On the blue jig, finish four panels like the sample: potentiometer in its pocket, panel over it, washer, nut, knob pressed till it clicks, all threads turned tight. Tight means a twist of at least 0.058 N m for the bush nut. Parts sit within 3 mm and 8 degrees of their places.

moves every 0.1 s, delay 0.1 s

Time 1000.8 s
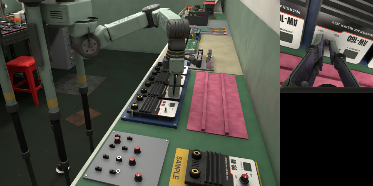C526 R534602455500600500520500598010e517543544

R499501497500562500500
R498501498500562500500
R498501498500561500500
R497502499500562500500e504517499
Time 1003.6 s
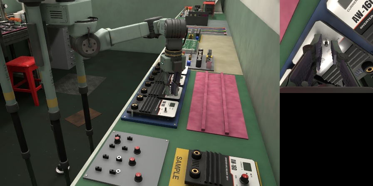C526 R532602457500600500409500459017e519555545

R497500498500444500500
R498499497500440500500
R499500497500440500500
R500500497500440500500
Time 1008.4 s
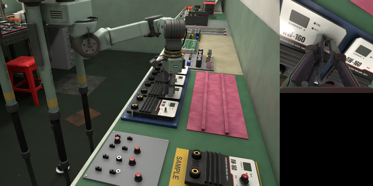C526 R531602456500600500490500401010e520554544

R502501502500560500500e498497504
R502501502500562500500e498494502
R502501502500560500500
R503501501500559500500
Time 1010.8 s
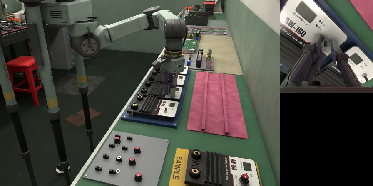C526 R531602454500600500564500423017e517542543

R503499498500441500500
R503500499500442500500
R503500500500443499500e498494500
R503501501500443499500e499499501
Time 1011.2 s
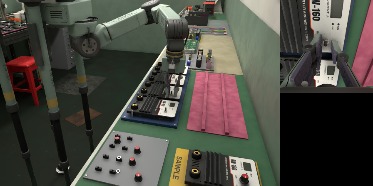C526 R532601454500600501600500497017e516537542

R503503501499442500500
R503502501499442500500e500502502
R503502502500441500500e500502502
R502502502500442500500e499500501
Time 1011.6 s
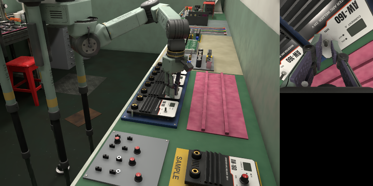C526 R534602454500600500570500572017e516536543

R501502503500443500500e499503503
R501502502500460500500
R501502501500483500491
hold
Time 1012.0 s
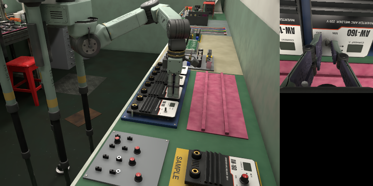C526 R534602455500600500520500598017e515536543

hold
hold
hold
hold
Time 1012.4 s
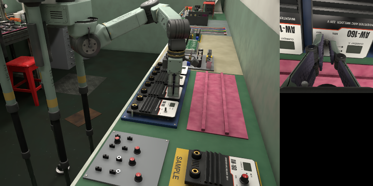C526 R534602455500600500520500598010e515536543

R500502500500502500497
R499502500500515500500
R499502499500533500500
R499502498500545500500
R499502498501547500500
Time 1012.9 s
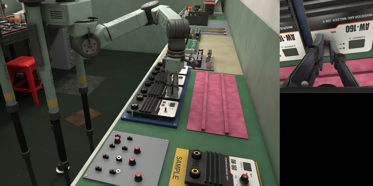C526 R534602454500600500555500584010e516540543

R498502498500549500500
R498502499500549500500
R498502499500545500500
R498502500500543500500
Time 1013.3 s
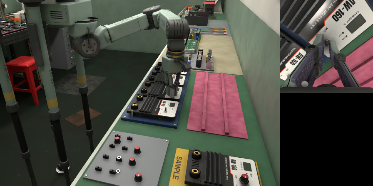C526 R533602454500600500595500532010e518544543

R498502500500541500500e504515500
R499502500500540500500
R499502500500540500500
R499502501500540500500
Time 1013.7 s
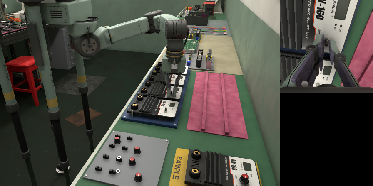C526 R532602454500600500597500476010e519549543

R499502501500540500500
R499502501500540500500
R499502501500540500500
R500502502500540500500
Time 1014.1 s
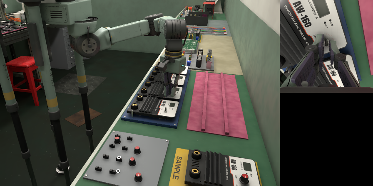C526 R531602454500600500569500428010e520553543

R500502502500540500500
R500502502500540500500
R500502502500541500500e498495502
R501502502500541500500
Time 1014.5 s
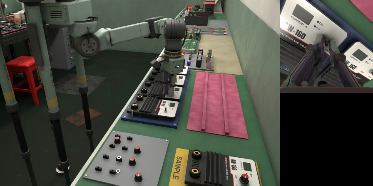C526 R531602455500600500520500402010e520554544

R501502502500540500500
R501502502500540500500
R501502501500540499500
R502502501500540500500e499500503
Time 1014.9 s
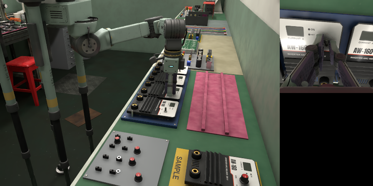C526 R531602456500600500465500406010e520556544

R502502501500533500500e497489503
R502502501500522500500
R501502500500516500500e499495500
R501502500500514500500
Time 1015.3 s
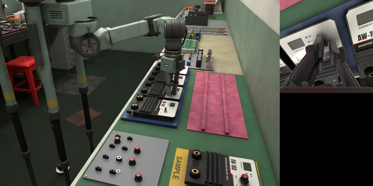C526 R531602456500600500435500424010e519553545

R501502500500514499500
R501502500500514499500
R501502500500510500500
hold
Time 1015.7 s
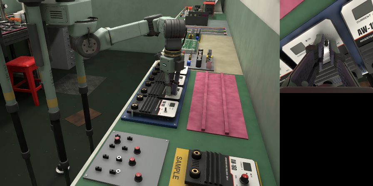C526 R531602456500600500423500436010e519553545

hold
R500500500500500500500
hold
hold
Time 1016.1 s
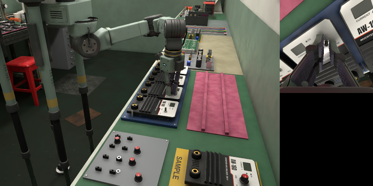C526 R531602456500600500423500436010e519553545

hold
R500500500500501500508
hold
R500500500500500500500
hold
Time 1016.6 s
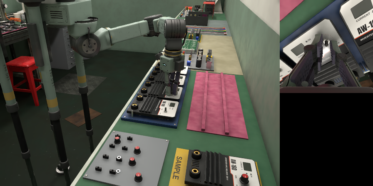C526 R531602456500600500423500436018e519553545

hold
R500494500500501500500
R500484500500501500506
R498479494500494500500
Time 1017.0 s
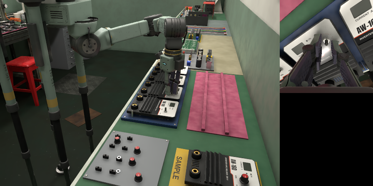C526 R531599457500600500423500437018e519552545

R493480485500482500500
R488486474500468500500
R483492465500456500500
R480497460500450500500
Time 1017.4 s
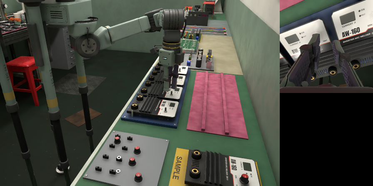C526 R527592447500600500455500411024e521544536

R479500459500448500500
R479500458500447500500
R480500459499448500500e505489461
R479500459499447500500e505494460
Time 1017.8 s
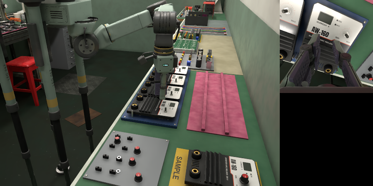C526 R517592427500600500537500407024e523535519

R479500459499446500500e505500459
R480500459500447499500e503500457
R480500459500448500500e501502457
R479500458499447500500e499503456
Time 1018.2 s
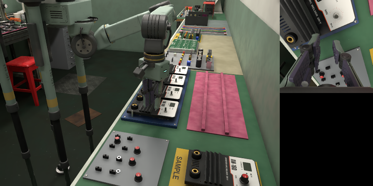C526 R509592412500600501587500450024e524535501

R479500459499447500500e495498458
R479500459499447499500e494502457
R480500459499447499500e492502458
R479501459499447500500e488498458
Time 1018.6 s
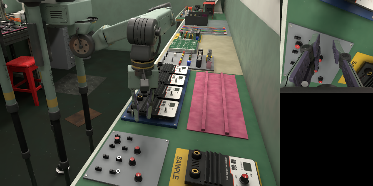C526 R500592395500600500597500524024e522536482

R480500460500448500500e484494460
R480501460500448500500e485504459
R480503459499447500500e484506459
R483511465499455499500e485505467
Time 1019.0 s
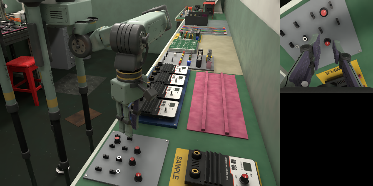C526 R492593378500600501555500584024e515536465

R485519472499464499500
R491524482499476500500
R496522491499488500500
R499513498
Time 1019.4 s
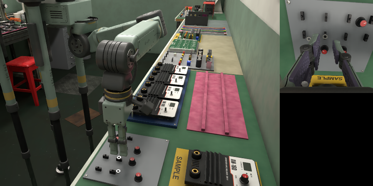C526 R487601369500600500520500598024e511539456

R500506500
R501501500500500500500
hold
R500500500500500500494
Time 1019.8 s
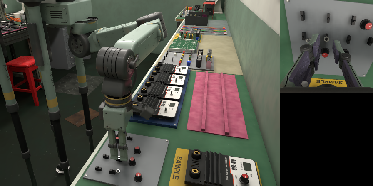C526 R487603369500600500519500598024e511540456

R500503500
R500508500
R500510500
R500509500
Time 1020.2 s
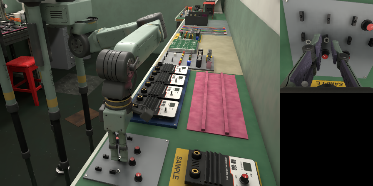C526 R487605369500600500519500598018e512541456

R500506500
hold
hold
R500500500500501500492
hold
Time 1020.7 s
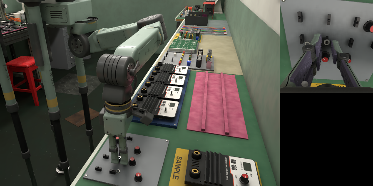C526 R487607369500600500520500598018e512541456

hold
hold
R500500501500500500497
hold
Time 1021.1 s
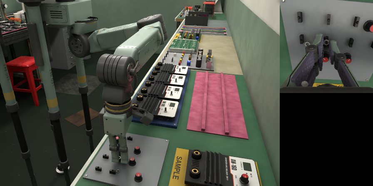C526 R487607369500600500520500598010e512541456

R500500500
hold
hold
R500485501500499500500
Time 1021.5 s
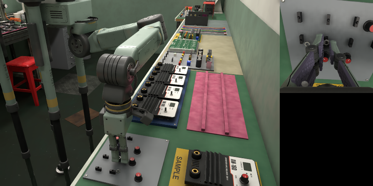C526 R487607369500600500520500598010e512541456

R501470503500498500500
R505464512500495500500
R510470523500491500500
R517481536500485500500e517495535
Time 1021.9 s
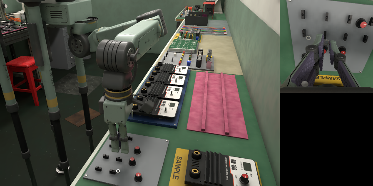C526 R489596373500600500515500599010e513534462

R520491544500481500500e522503543
R522498548501479501500
R523500551501478501500
R522501550501478500500e516507551
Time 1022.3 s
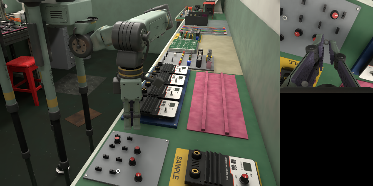C526 R497592391500600500488500599010e521534481

R523500550501478500500e514511551
R523500550500478501500
R523500551501478500500
R522500550501479500500
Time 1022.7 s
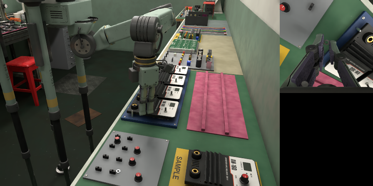C526 R507592412500600499457501590010e524535504

R522501549501479500500
R523501551501478501500e492500553
R523500551501478501500e489501552
R523500550500478500500e486500550
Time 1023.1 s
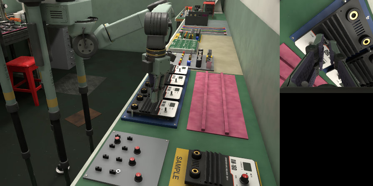C526 R516592433500600500431500573010e521535526

R522500549500479500500e483499547
R521500549501479500500e480498545
R523500551501478500500e478500543
R523499551501478500500
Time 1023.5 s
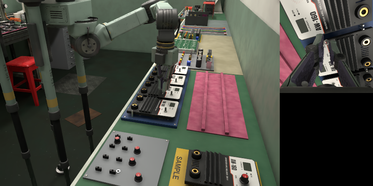C526 R525592454500600500412500548010e513535546

R523500550501479500500
R522500550501479500500
R522501549500479500500
R521503546500480500500e477504527
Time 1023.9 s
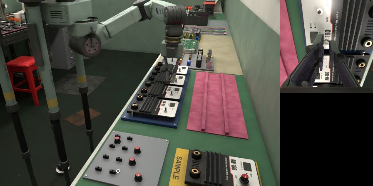C526 R535592475500600500402500519010e502535561

R518506540501483500500e482506521
R511510525501489500500
R506512513
R502508504500498500500
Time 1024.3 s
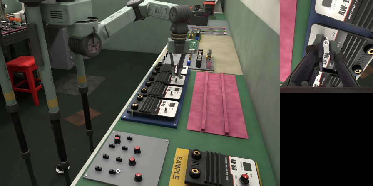C526 R541595489500600500400500498010e497537568

hold
R500500499
hold
hold
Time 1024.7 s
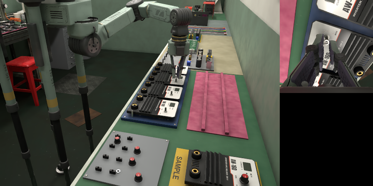C526 R542597489500600500400500497010e497538568

hold
R500501500
R500502500
R500504499501501500500
R500504499
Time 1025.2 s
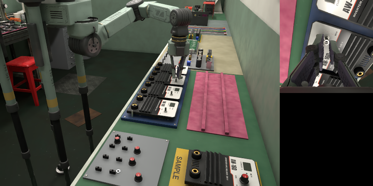C526 R542597489500600500400500497010e497538568

R500505500
R500505500
R500505500
R500505500
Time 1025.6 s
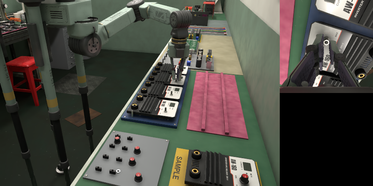C526 R542599489500600501400500497010e498538568

R500505500
R500505500
R500504500
hold
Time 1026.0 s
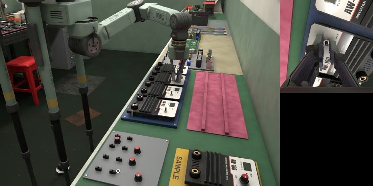C526 R542601489500600501400500498010e498539568

R500500500
hold
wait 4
R500500500500500500507
hold
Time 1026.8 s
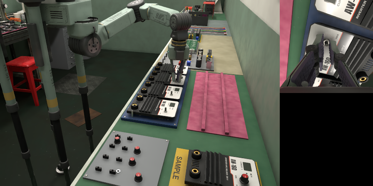C526 R542601489500600501400500497010e498539568

hold
hold
hold
R500501500
hold
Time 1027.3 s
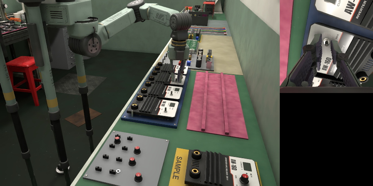C526 R542601489500600501400500498017e498539568

hold
R500500500499500500493
hold
hold
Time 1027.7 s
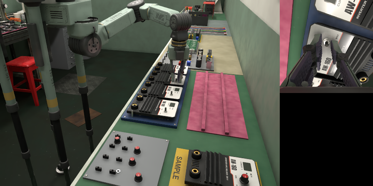C526 R542601489500600500400500497015e497539568

hold
R501501500500513500497
R502501500500536500500
R503501500500553500500
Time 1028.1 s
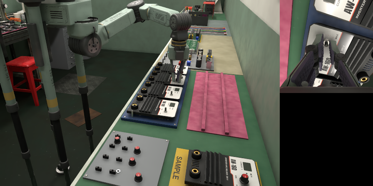C526 R542601489500600500401500511010e498541568

R503501499500560499500
R503501498500561499500
R503501498500561500500e507518499
R502502497500560500500
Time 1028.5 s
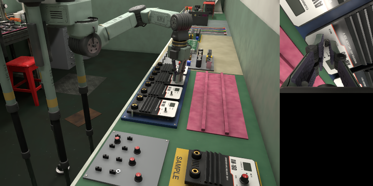C526 R543601489500600500443500582010e501548568

R502502497500561500500
R501502497500562499500
R500502497500560499500
R500502497500560500500
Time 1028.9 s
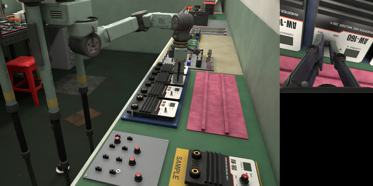C526 R543601487500600500527500596010e503553567

R499503497500560500500e501500499
R499503497500561500500
R498503498500560500500
R498503498500560500500e500507502
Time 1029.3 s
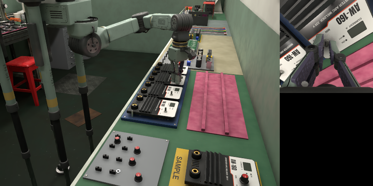C526 R542602487500600501591500542010e504554567

R497503499499561500500e497495502
R497503500499561500500
R497503500500562500500
R498503501500560500500e499503501
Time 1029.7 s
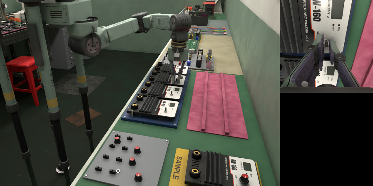C526 R541602487500600500590500457010e503555567

R498502501500560500500e496494503
R498502502500561500500
R499502503500562501500
R500502503500562501500e497496502
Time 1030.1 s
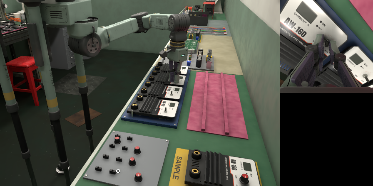C526 R540602487501600500526500403010e502555568

R500502503500561500500
R501502503500560500500
R502502503500561501500
R502502502500547500500
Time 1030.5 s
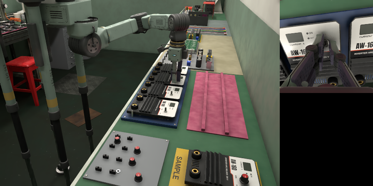C526 R540602489500600500441500419010e502556569

R501502501500523500500
hold
hold
R500500500500500500500
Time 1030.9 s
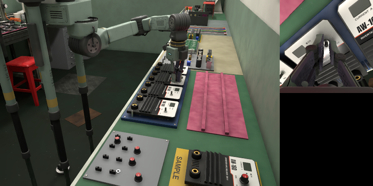C526 R541602489500600500419500442010e502558569

hold
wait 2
R500500500500500500507
hold
hold
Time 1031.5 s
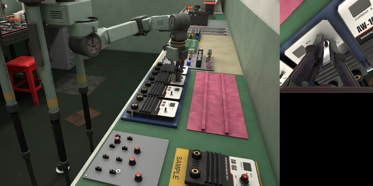C526 R541602489500600500419500442011e502558569

hold
R500500500500498500500
R499500499500480500500
R499500499500457500500
